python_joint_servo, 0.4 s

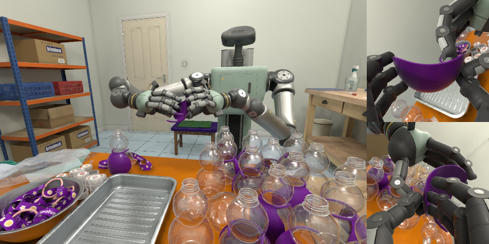R joints 62 57 -40 78 -62 51 92, 629 -233 953, 18 98 -11, 71 -5 70, 2, tips 0 -16 144, 23 14 145, 0 3 147, -23 3 145. L joints 43 0 -39 100 -19 -40 87, 659 -196 958, 70 -72 -5, -57 -51 -65, 81, tips 0 49 145, 23 -54 147, 0 -50 147, -23 -36 146. Torso joints 496. Camera 1229 -74 1061, -95 -21 -25, -21 98 -2
right.servo_j([1.086, 0.992, -0.694, 1.365, -1.085, 0.890, 1.614])
right.gripper.move(0.002)
right.move_thumb(0.000, -0.016, 0.144)
right.move_index(0.023, 0.014, 0.145)
right.move_middle(0.000, 0.003, 0.147)
right.move_ring(-0.023, 0.003, 0.145)
left.servo_j([0.746, -0.004, -0.678, 1.744, -0.340, -0.699, 1.526])
left.gripper.move(0.081)
left.move_thumb(0.000, 0.049, 0.145)
left.move_index(0.023, -0.054, 0.147)
left.move_middle(0.000, -0.050, 0.147)
left.move_ring(-0.023, -0.036, 0.146)
torso.move(0.496)

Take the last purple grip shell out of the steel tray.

right.servo_j([1.244, 1.027, -0.875, 1.260, -1.150, 0.956, 1.363])
right.gripper.move(0.024)
right.move_thumb(0.000, -0.021, 0.145)
right.move_index(0.023, 0.021, 0.147)
right.move_middle(0.000, 0.021, 0.146)
right.move_ring(-0.023, 0.022, 0.146)
left.servo_j([0.736, 0.025, -0.673, 1.792, -0.367, -0.716, 1.565])
left.gripper.move(0.037)
left.move_thumb(0.000, 0.021, 0.141)
left.move_index(0.023, -0.028, 0.145)
left.move_middle(0.000, -0.030, 0.146)
left.move_ring(-0.023, -0.021, 0.145)
